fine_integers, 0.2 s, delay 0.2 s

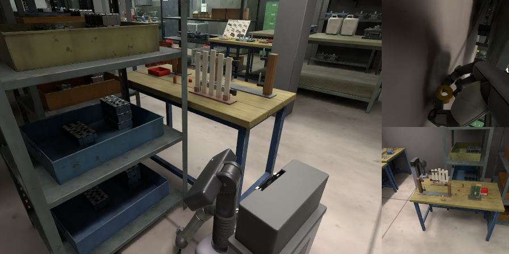R 497 -224 5, 1 -71 -71, 100 2 0, 10, tips 14 22 91, 17 51 92, 6 38 56, -9 34 50. Base. Camera -251 409 1273, 66 -59 -46, -66 -75 1
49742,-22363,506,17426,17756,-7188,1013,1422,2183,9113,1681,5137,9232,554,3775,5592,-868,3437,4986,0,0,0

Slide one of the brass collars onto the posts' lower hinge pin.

49719,-22355,2378,17425,17759,-7193,0,1447,2542,8900,1710,4295,8848,554,3776,5419,-868,3538,4814,11,-2,0
